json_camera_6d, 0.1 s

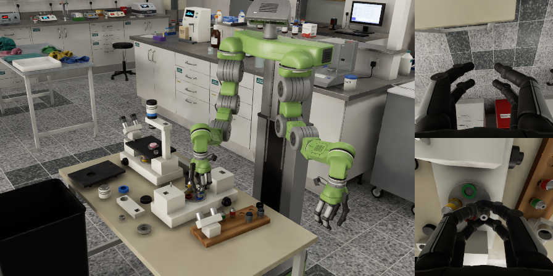R -31 217 1705, -2 92 39, 69 29 -66, 0, tips 19 -7 146, 18 6 146, -18 7 147, -18 -6 147. L 423 290 1377, -2 92 39, 85 -19 50, 35, tips 18 25 147, 18 -25 147, -18 -25 147, -18 25 147. Base. Camera 976, 2 -92 -39
{"right": {"position": [-0.031, 0.217, 1.705], "rotation": [0.722, -0.259, 0.641, 0.691, 0.294, -0.660], "gripper": 0.000, "thumb": [0.019, -0.007, 0.146], "index": [0.018, 0.006, 0.146], "middle": [-0.018, 0.007, 0.147], "ring": [-0.018, -0.006, 0.147]}, "left": {"position": [0.423, 0.290, 1.377], "rotation": [-0.534, -0.339, 0.774, 0.845, -0.194, 0.498], "gripper": 0.035, "thumb": [0.018, 0.025, 0.147], "index": [0.018, -0.025, 0.147], "middle": [-0.018, -0.025, 0.147], "ring": [-0.018, 0.025, 0.147]}, "base": [0.000, 0.000, 0.000]}

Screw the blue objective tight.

{"right": {"position": [-0.028, 0.217, 1.704], "rotation": [0.973, -0.075, 0.216, 0.228, 0.386, -0.894], "gripper": 0.000, "thumb": [0.019, -0.004, 0.145], "index": [0.018, 0.001, 0.144], "middle": [-0.018, 0.001, 0.145], "ring": [-0.018, -0.001, 0.145]}, "left": {"position": [0.424, 0.290, 1.377], "rotation": [-0.534, -0.339, 0.774, 0.845, -0.194, 0.498], "gripper": 0.035, "thumb": [0.018, 0.025, 0.146], "index": [0.018, -0.025, 0.146], "middle": [-0.018, -0.025, 0.146], "ring": [-0.018, 0.025, 0.146]}, "base": [0.000, 0.000, 0.000]}
